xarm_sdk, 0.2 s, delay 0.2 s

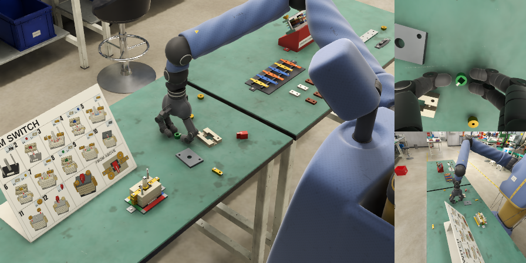R 759 -74 4, 1 0 -100, 99 12 1, 32, tips 0 -28 158, 15 26 160, -15 26 160. Base. Camera -404 939 1236, 57 -54 -62, -69 -72 0
arm.set_servo_cartesian([759.0, -74.1, 3.6, 179.7, 0.0, 96.7])
arm.set_gripper_position(176)
arm.move_thumb(0.0, -27.7, 158.3)
arm.move_index(15.2, 26.3, 159.8)
arm.move_middle(-15.2, 26.4, 159.7)
base.move(0.0, 0.0, 0.0)

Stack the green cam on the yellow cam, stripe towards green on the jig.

arm.set_servo_cartesian([759.0, -74.3, 3.5, 179.7, -0.1, 96.8])
arm.set_gripper_position(121)
arm.move_thumb(0.0, -22.7, 158.3)
arm.move_index(15.2, 21.3, 159.8)
arm.move_middle(-15.2, 21.4, 159.7)
